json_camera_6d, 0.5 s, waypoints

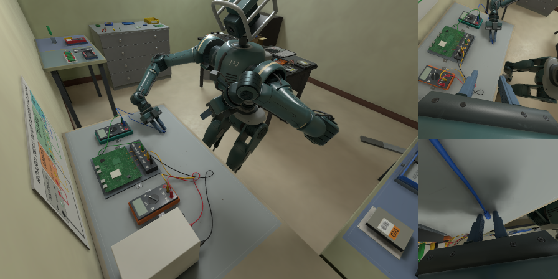R -261 -55 1087, 57 78 24, 48 -56 68, 21. L 0 -94 700, -51 24 82, 70 -43 57, 46. Base. Camera 709, 6 -75 -66
{"right": {"position": [-0.261, -0.055, 1.087], "rotation": [-0.666, 0.276, 0.693, 0.478, -0.556, 0.680], "gripper": 0.021}, "left": {"position": [0.000, -0.094, 0.700], "rotation": [-0.488, -0.871, -0.050, 0.705, -0.427, 0.566], "gripper": 0.046}, "base": [0.000, 0.000, 0.000]}

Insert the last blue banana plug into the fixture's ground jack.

{"right": {"position": [-0.262, -0.053, 1.090], "rotation": [-0.663, 0.272, 0.697, 0.478, -0.563, 0.674], "gripper": 0.000}, "left": {"position": [0.000, -0.094, 0.700], "rotation": [-0.488, -0.871, -0.050, 0.705, -0.428, 0.566], "gripper": 0.046}, "base": [0.000, 0.000, 0.000]}
